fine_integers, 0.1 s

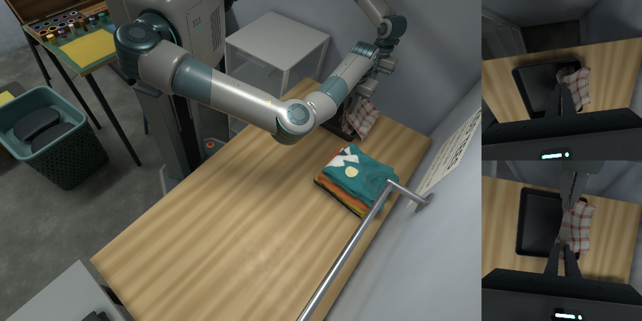R 620 190 892, 11 20 -97, 96 -28 5, 12. L 651 300 890, 3 -14 -99, 97 -25 7, 4. Base. Camera 581 -664 1608, -26 51 -82, 89 45 0
61967,18993,89223,-24136,-18302,-3247,1194,65072,30022,89037,23832,18380,-889,418,0,0,0

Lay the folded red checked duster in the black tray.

59730,19577,87005,-24023,-18161,-2995,635,62836,30600,86906,24053,18414,-1134,643,2,5,5
